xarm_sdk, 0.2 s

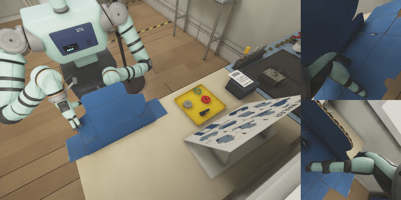R 439 -136 921, -9 0 -100, 100 -3 -9, 74, tips 81 -17 70, 19 69 88, 4 71 93. L 415 43 797, -5 2 -100, -98 19 5, 81, tips 13 11 103, 18 -89 104, 3 -90 105. Base. Camera 859 9 1463, -52 26 -81, 49 87 -4
right.set_servo_cartesian([438.7, -136.0, 921.1, -174.8, 0.2, 88.1])
right.set_gripper_position(785)
right.move_thumb(80.5, -17.3, 70.4)
right.move_index(19.3, 68.6, 88.4)
right.move_middle(3.9, 70.8, 93.3)
left.set_servo_cartesian([414.8, 43.2, 797.1, 177.1, 0.5, -101.0])
left.set_gripper_position(850)
left.move_thumb(12.6, 10.6, 103.2)
left.move_index(17.7, -89.3, 104.2)
left.move_middle(3.2, -90.3, 105.2)
base.move(0.0, 0.0, 0.0)

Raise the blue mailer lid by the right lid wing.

right.set_servo_cartesian([412.1, -136.9, 903.6, -171.5, 0.2, 89.6])
right.set_gripper_position(780)
right.move_thumb(80.3, -19.3, 69.3)
right.move_index(19.2, 67.4, 88.4)
right.move_middle(3.9, 70.7, 93.2)
left.set_servo_cartesian([414.5, 43.7, 791.4, 175.8, 0.4, -101.0])
left.move_thumb(12.7, 10.3, 103.3)
left.move_index(17.8, -89.1, 104.3)
left.move_middle(3.4, -88.4, 106.3)
base.move(0.0, -0.2, 0.0)
